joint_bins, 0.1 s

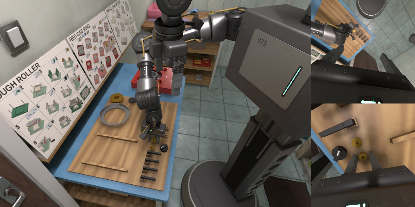R joints 77 22 -116 97 -61 -16 -68, 454 -174 23, 0 0 -100, 80 -60 0, 35. L joints 143 -9 -118 88 -52 53 -167, 455 -47 487, 0 0 -100, 0 100 0, 110. Torso joints 853. Base. Camera 621 331 779, -24 -69 -69, -94 33 0

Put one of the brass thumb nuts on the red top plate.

128 128 128 128 128 128 128 4 128 128 128 128 128 128 128 255 128 128 128 128
